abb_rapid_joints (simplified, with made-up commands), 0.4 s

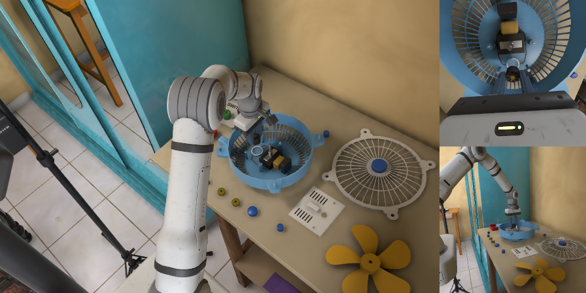R joints -27 42 93 0 44 116, 583 266 86, 1 1 -100, -100 -1 -1, 29. Torso joints 521. Camera 20 -334 1095, 36 51 -78, 68 -72 -16
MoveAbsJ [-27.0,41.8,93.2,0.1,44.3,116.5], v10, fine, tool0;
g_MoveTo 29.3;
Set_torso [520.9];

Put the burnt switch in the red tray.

MoveAbsJ [-29.0,37.9,91.5,0.1,50.0,103.8], v150, fine, tool0;
g_MoveTo 0.3;
